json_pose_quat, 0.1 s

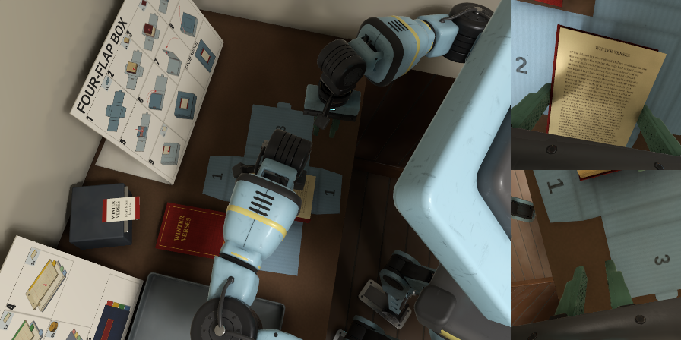R 476 -153 65, -10 12 -99, 90 43 -4, 25. L 478 28 50, -1 -1 -100, 42 -91 0, 103. Base. Camera 361 326 943, 20 -32 -93, -82 -58 3
{"right": {"position": [0.476, -0.153, 0.065], "rotation": [0.074, -0.532, -0.843, -0.025], "gripper": 0.025}, "left": {"position": [0.478, 0.028, 0.050], "rotation": [0.002, 0.977, 0.213, -0.004], "gripper": 0.103}, "base": [0.000, 0.000, 0.000]}

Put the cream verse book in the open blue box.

{"right": {"position": [0.448, -0.193, 0.072], "rotation": [0.077, -0.526, -0.847, -0.006], "gripper": 0.000}, "left": {"position": [0.503, 0.003, 0.040], "rotation": [0.006, 0.975, 0.221, -0.005], "gripper": 0.095}}
